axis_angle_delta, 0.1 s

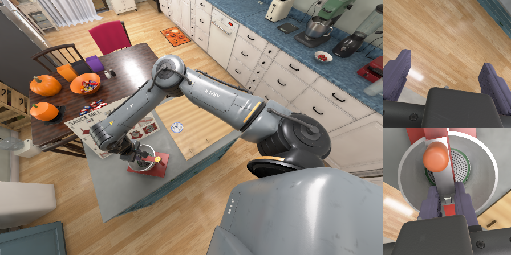R 518 -83 1071, 0 -1 -100, 31 -95 1, 22. L 385 370 1331, 0 0 -100, 0 -100 0, 94. Base. Head -63 63. Camera 188 -56 1742, 20 -40 -89, -89 -45 0

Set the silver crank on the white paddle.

right position: 0.0 0.0 -0.4; rotation: 0.18 -0.98 -0.03 0.1; gripper: 0.0
left position: 0.0 0.0 0.0
base: 0.0 0.0 0.0
head: 0.1 0.0
